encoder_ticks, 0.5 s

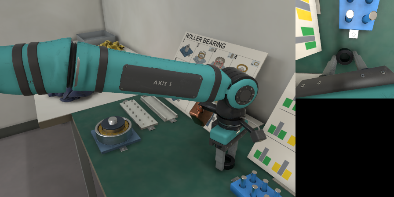R joints 38 25 81 0 73 -118, 721 -514 15, 0 0 -100, -99 17 0, 49. Camera 194 -679 486, 69 57 -45, 61 -79 -6
2480,2336,2975,2050,2879,701,49

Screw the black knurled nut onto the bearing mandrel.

2441,2265,3019,2050,2907,581,39
